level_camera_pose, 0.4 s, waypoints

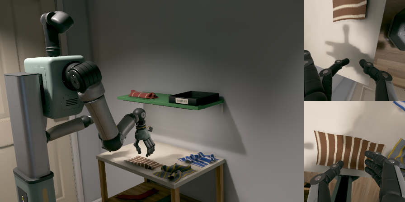R -83 627 1780, 6 100 4, 83 -3 -56, 52, tips 0 -36 145, 23 34 146, 0 34 147, -23 34 146. L -292 633 1922, 31 93 21, -68 37 -64, 25, tips 0 22 145, 23 -103 129, 0 -20 147, -23 -103 129. Base. Camera 701, -1 18 98, 100 6 0
R479657695506600504583497444052t500500500i500500500m500500500r500500500 L427658731531593521432537436025t500500500i500500500m500500500r500500500 B500500500

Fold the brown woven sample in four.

R478667698500600502570501428052i500499500m500499500 L427658731531593521432537436024r500500499
